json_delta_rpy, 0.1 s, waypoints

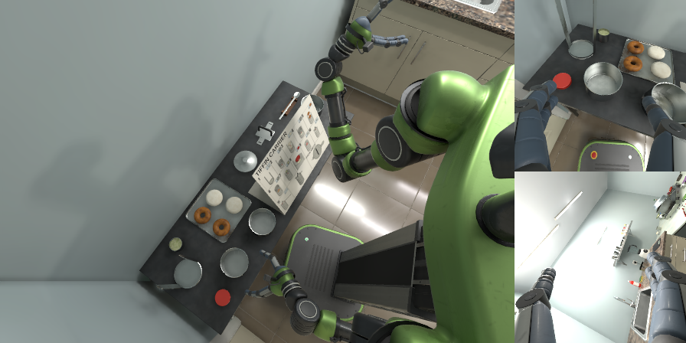R 142 -626 1376, -84 -43 33, -42 14 -89, 126, tips 0 -75 146, 12 74 147, -12 74 147. L 347 148 935, 77 0 -64, 0 -100 0, 123, tips 0 71 145, 12 -70 147, -12 -70 147. Base. Camera 296 161 1937, 15 -35 -92, -95 -31 -4

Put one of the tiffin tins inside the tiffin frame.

{"right": {"position": {"x": 3.8, "y": -11.7, "z": -6.5}, "rotation": {"roll": 3.2, "pitch": 3.3, "yaw": 4.3}}, "left": {"position": {"x": 0.5, "y": -0.7, "z": -0.3}, "rotation": {"roll": -0.1, "pitch": 0.1, "yaw": 0.0}, "thumb": {"thumb_x": 0.0, "thumb_y": 0.1, "thumb_z": -0.1}, "index": {"index_x": 0.0, "index_y": -0.4, "index_z": -0.1}, "middle": {"middle_x": 0.0, "middle_y": -0.4, "middle_z": -0.1}}, "base": {"forward": 0.1, "left": -0.1, "turn_left": -0.1}}
